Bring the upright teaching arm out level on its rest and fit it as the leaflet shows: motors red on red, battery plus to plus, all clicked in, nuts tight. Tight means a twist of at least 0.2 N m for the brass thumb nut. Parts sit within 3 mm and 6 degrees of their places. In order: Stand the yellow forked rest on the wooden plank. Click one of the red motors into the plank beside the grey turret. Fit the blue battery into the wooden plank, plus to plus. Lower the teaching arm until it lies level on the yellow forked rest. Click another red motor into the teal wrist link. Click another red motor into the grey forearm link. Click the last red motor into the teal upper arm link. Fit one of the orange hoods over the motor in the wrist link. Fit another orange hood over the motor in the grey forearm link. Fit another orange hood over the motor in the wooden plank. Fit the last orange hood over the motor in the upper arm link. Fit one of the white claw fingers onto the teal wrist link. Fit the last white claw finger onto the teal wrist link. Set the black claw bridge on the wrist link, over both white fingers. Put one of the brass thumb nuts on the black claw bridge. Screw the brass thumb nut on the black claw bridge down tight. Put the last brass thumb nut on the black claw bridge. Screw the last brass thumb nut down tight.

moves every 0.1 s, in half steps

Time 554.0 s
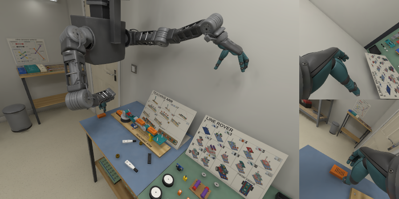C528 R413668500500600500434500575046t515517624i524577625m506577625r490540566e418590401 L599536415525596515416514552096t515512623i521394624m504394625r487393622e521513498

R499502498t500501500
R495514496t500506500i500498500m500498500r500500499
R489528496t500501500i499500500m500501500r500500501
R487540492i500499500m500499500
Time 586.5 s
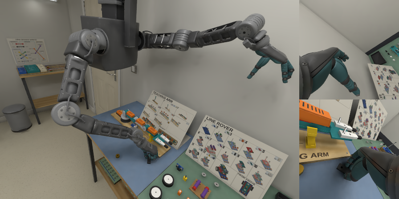C528 R516682396500600500600500497020t515527625i524561626m507561626r490540567e418587368 L624536387525596515416514553096t515512623i521394624m504394625r487393622e548513470

Rt501511497i499497498m500498498r500500497
R498500497t501513497
R499484498r500500497
R502464499t501510498i499496499m499496499r500500497
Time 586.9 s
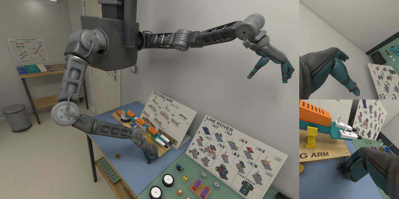C528 R515681396500600500600500497018t515529624i524562625m507562625r490540563e418587367 L624536387525596515416514553096t515512623i521394624m504394625r487393622e548513470

R502442499i499495499r500500497
R502426499
R504416505500504500500r500500497
R507414512500512500500
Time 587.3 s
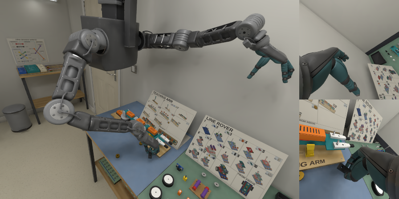C528 R516667396500600500600500496018t515529625i524562625m506562625r490540560e415582363 L624536387525596515416514553096t515512623i521394624m504394625r487393622e548513470

R520420533501526502500e505508506
R532432548501542502500m500496498r500501498e523534533
R546452563502554499500e541560567
R549472570502562499500e554572592
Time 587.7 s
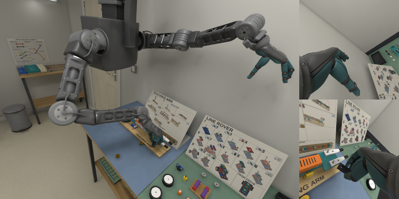C528 R522653404500600501595500470018t515529625i524562625m506561625r490541557e419588369 L624536387525596515416514553096t515512623i521394624m504394625r487393622e548513470

R551484572500564500500t500509498r500501499e565568607
R548490569500560500500e568556607
R536502553500544500500
R521512534500528500500r500501499
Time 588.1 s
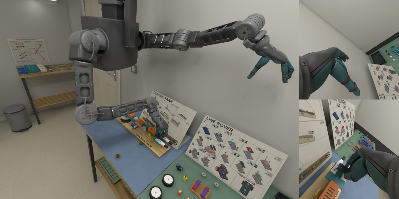C528 R531650418501600502576501435018t514529625i524562625m506561625r490542556e431599389 L624536387525596515416514553096t515512623i521394624m504394625r487393622e548513470

R508512514500514500500
hold
hold
hold
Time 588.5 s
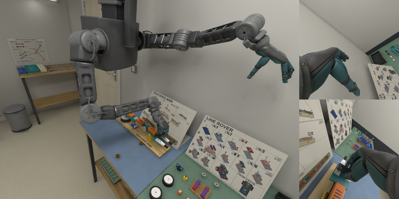C528 R532652419501600502571501430018t514529625i524562625m506561625r490543556e433600392 L624536387525596515416514553096t515512623i521394624m504394625r487393622e548513470

R498504501499500498500
R494506502498500497500
R494506502
hold
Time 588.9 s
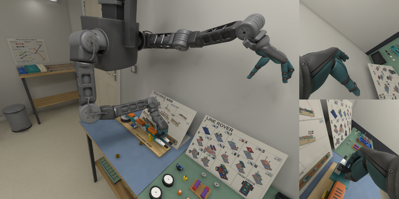C528 R531653420503600501571499430018t514529625i524562625m506561625r490543556e432601392 L624536387525596515416514553096t515512623i521394624m504394625r487393622e548513470

hold
hold
R500500500502500499500
R500502500
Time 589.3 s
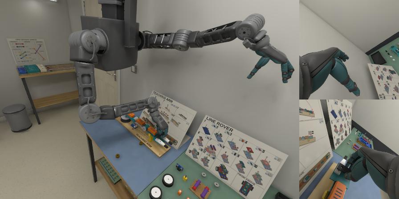C528 R532653420503600501571499430018t514529625i524562625m506561625r490543556e432601392 L624536387525596515416514553096t515512623i521394624m504394625r487393622e548513470

R500504500
R500506500
R500508500
R500508500
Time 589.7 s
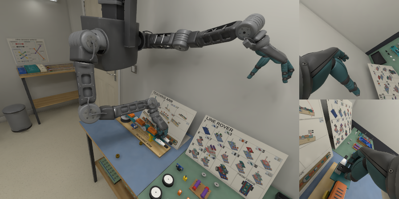C528 R532654420503600502571499430018t514529625i524562625m506561625r490543556e431601392 L624536387525596515416514553096t515512623i521394624m504394625r487393622e548513470

R500506500
hold
hold
hold
R500508500
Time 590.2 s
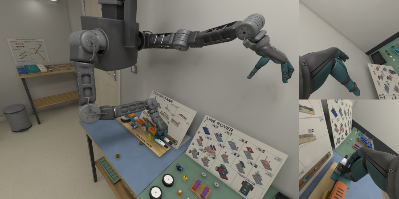C528 R532655420503600502571499430018t514529625i524562625m506561625r490543556e431601393 L624536387525596515416514553096t515512623i521394624m504394625r487393622e548513470

R500516500
R500520500
R500518500
R500512500
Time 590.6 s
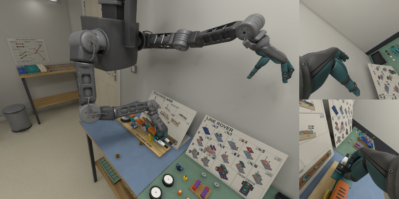C528 R532658420503600502571499430018t514529625i524562625m506561625r490543556e431601393 L624536387525596515416514553096t515512623i521394624m504394625r487393622e548513470

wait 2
Rt501505499i500498499m500498499
R500502500t500501500i500501500m500500501
R500500500t500498500i500502500m500502500
R500496500t500496500i500504500m500504500
R500482500t500493499i500509500m500509499r500499503
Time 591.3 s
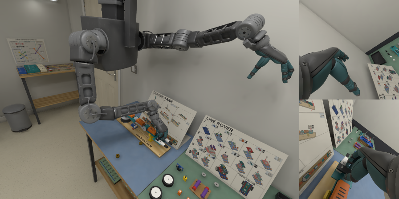C528 R532658420503600502571499430025t514525625i524565625m506564625r490543556e431601393 L624536387525596515416514553096t515512623i521394624m504394625r487393622e548513470

R496466501t501495499m500508500r500499505
R476456501501508502500t501498500i500505500r500499505e485498491
R450462504501516502500i500501500r500499506e471500495
R424492506500524503500r500499505
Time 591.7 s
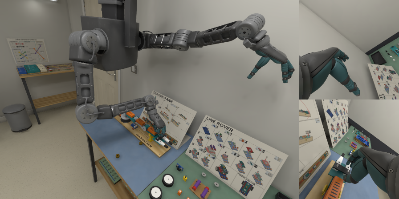C528 R525650420503600502566500425035t515522625i524571625m506571625r490541563e428601392 L624536387525596515416514553096t515512623i521394624m504394625r487393622e548513470

R406526507498528504500r500499504
R399546507498532504500
R401550506498532504500
R415552508498528504500e449498516
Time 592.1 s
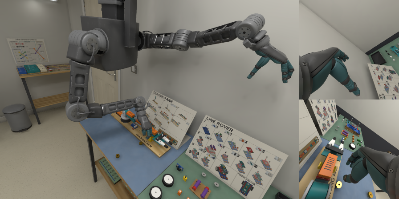C528 R505659422501600501548500412035t515522625i524571625m506571625r490540565e415602396 L624536387525596515416514553096t515512623i521394624m504394625r487393622e548513470

R434556506498522501500
R461554502498512501500
R483546501
R497526500500502500500
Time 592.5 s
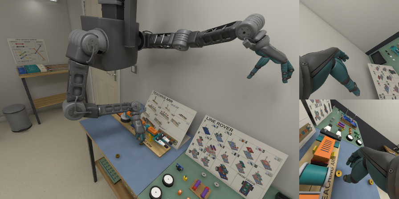C528 R497668422500600500542500409034t515522625i524571625m506571625r490540565e410601399 L624536387525596515416514553096t515512623i521394624m504394625r487393622e548513470

hold
hold
hold
R506514505t500501500m500499500
R513528510
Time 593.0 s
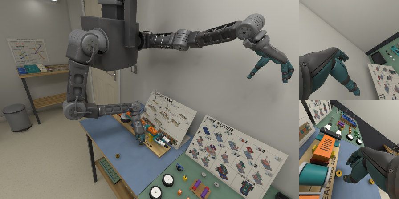C528 R498671422500600500541500409034t515522625i524571625m506571625r490540565e410602400 L624536387525596515416514553096t515512623i521394624m504394625r487393622e548513470

R517540512
R512542509
R506540505
R502534503500500503500
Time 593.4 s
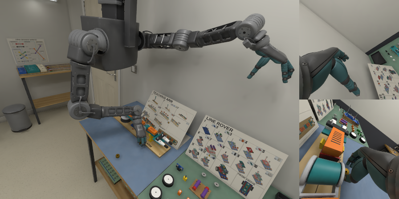C528 R500679424500600500541500409033t515523625i524571625m506570625r490540565e414603403 L624536387525596515416514553096t515512623i521394624m504394625r487393622e548513470

R500520500
R500506500500500500500
hold
hold
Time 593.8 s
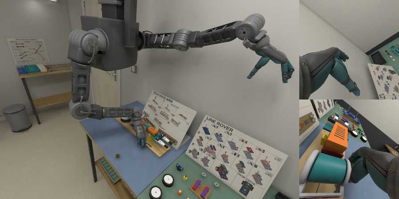C528 R500681424499600500541500409033t515523625i524571625m506570625r490540565e415603404 L624536387525596515416514553096t515512623i521394624m504394625r487393622e548513470

R500488500e500498490
R499472498
R495458496
R489454496
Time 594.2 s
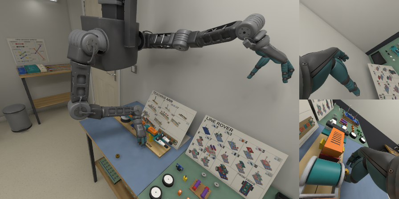C528 R500676424500600500541500409033t515523625i524571625m506570625r490540565e414603402 L624536387525596515416514553096t515512623i521394624m504394625r487393622e548513470

R484458492
R485466494
R492482496
R497494500
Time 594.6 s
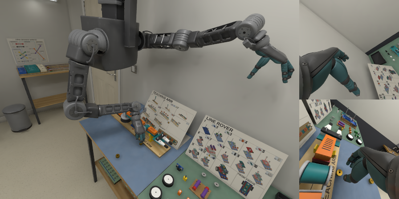C528 R497669423500600500541500409033t515523625i524571625m506570625r490540565e410602400 L624536387525596515416514553096t515512623i521394624m504394625r487393622e548513470

hold
hold
R507514502
R514528505
